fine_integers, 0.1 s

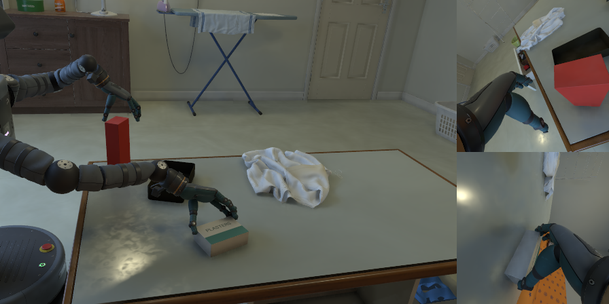R 682 -278 36, 31 -70 -64, 92 40 0, 96, tips 13 -19 119, 21 115 120, 4 114 122, -12 106 121, -28 103 103. L 432 230 185, 0 0 -100, -100 0 0, 96, tips 15 12 123, 21 -106 124, 4 -106 125, -13 -107 122, -28 -104 102. Camera 453 -1188 671, 25 88 -40, 97 -24 7
68234,-27804,3551,12880,19590,-5970,9600,1325,-1899,11886,2123,11488,11957,402,11376,12185,-1205,10619,12134,-2829,10344,10280,43175,23019,18507,22200,-22205,-19,9600,1510,1200,12309,2108,-10567,12423,400,-10621,12529,-1252,-10689,12155,-2813,-10438,10221

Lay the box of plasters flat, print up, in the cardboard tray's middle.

66097,-26613,3399,12910,19601,-5978,9600,1625,-1299,12086,2023,10388,12357,402,10676,12385,-1210,10599,12140,-2838,10342,10294,43181,23016,18511,22207,-22203,-13,9600,1510,1200,12309,2108,-10567,12423,400,-10621,12529,-1252,-10689,12155,-2813,-10439,10221
